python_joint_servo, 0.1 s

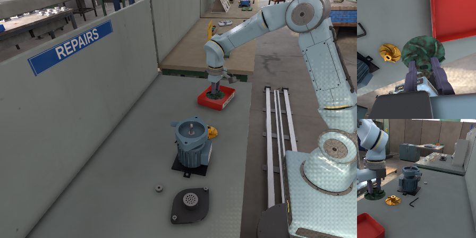R joints 38 28 15 98 -25 65 -20, 511 -230 144, 0 1 -100, -31 -95 -1, 25. Torso joints 414. Camera 388 629 648, 26 -75 -61, -96 -29 -6
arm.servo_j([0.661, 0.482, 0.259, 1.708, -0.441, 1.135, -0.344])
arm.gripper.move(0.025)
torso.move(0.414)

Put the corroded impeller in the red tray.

arm.servo_j([0.708, 0.542, 0.222, 1.664, -0.441, 1.112, -0.364])
arm.gripper.move(0.012)
